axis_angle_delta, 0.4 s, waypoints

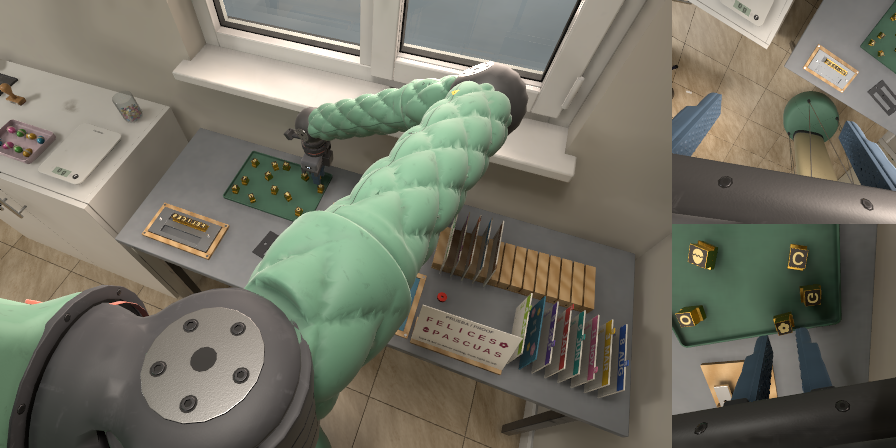R 780 -195 833, -1 0 -100, 96 -27 -1, 23. L 678 426 1415, 0 0 -100, 0 -100 0, 110. Base. Camera 46 -337 1783, 51 7 -85, 7 -100 -4

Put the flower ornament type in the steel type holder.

right position: -0.1 0.2 -4.5; rotation: -0.11 -0.11 0.99 2.4
left position: 0.0 0.0 0.0; rotation: 0.65 -0.76 -0.02 0.1
